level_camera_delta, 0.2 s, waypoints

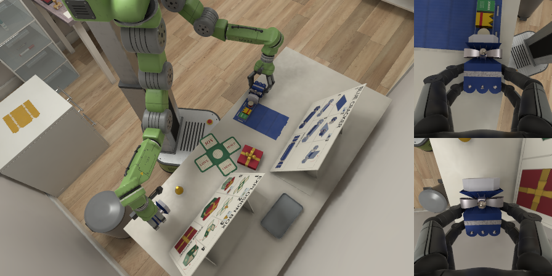R -308 1072 196, 2 99 -12, 75 -10 -65, 52, tips 18 -35 147, 18 34 146, -18 34 146, -18 -34 146. L 154 1148 826, -21 90 -39, -87 2 50, 52, tips 19 33 146, 18 -35 146, -18 -34 146, -18 34 146. Base. Camera 1183, -8 90 44, 100 9 0

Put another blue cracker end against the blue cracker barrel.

R546494538488498496485t500507499i500489498m500488497r500513497 L498503501500500500485t500493498i500512498m500513498r500488498 B500500501
